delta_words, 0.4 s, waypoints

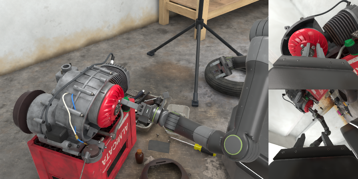R 391 802 1279, -63 -23 -74, 38 74 -56, 58. L -67 703 909, -90 -20 39, 16 69 71, 22. Camera 1117, -2 58 82, 100 4 0

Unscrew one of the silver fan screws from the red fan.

R right 0 L left 1 down 6 away 3 tipnear 42 ccw 9 tipleft 18 close 3
